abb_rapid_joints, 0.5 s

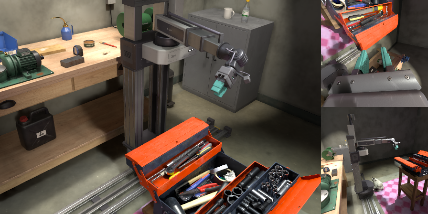R joints 13 94 94 -47 -80 -9, 623 -273 348, 0 -75 -67, 0 -67 75, 33. Torso joints 700. Base. Camera 1247 -1286 950, -59 62 -51, 71 70 4
MoveAbsJ [13.4,94.3,94.3,-47.5,-80.0,-9.0], vmax, fine, tool0;
g_MoveTo 32.6;
Set_torso [699.7];
Set_base [0.0,0.0,0.0];

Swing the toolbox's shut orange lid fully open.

MoveAbsJ [13.1,94.1,94.1,-48.5,-80.1,-8.7], vmax, fine, tool0;
Set_torso [641.7];
Set_base [0.0,-0.1,0.0];
